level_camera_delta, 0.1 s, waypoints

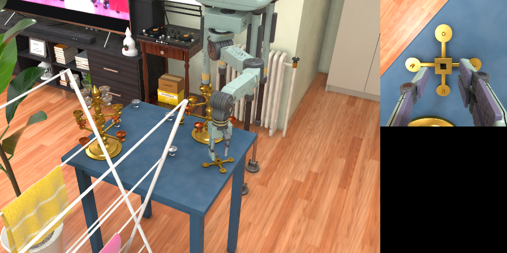R 117 987 1277, 0 100 0, -95 0 -30, 45. Base. Camera 1044, 0 56 83, 100 0 0

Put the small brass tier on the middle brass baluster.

R500520499500499500500 B500499500
